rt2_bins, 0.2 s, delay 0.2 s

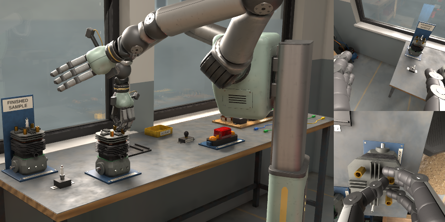R 554 -33 202, 0 -1 -100, -97 25 -1, 7, tips 0 -10 143, 23 -3 141, 0 15 148, -23 0 141. L 471 420 470, 86 -7 -50, -8 -100 0, 126, tips 0 76 145, 23 -74 147, 0 -74 147, -23 -74 147. Base. Camera -253 1536 661, 36 -91 -22, -93 -37 1

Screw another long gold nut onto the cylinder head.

0 127 128 128 128 128 128 255 128 115 135 128 128 128 128 144 136 128 128 128 128 128 128 128 128 128 0 128 128 128 128 128 128 128 128 128 128 128 128 128 128 128
